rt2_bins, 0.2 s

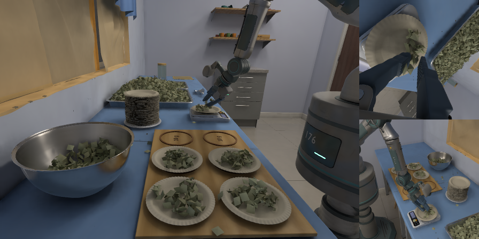R 418 -484 93, 42 -52 -74, 47 -57 67, 21. Base. Camera 617 531 342, -6 -94 -33, -100 5 3

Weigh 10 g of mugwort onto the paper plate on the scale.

0 131 125 130 150 146 128 175 128 128 128
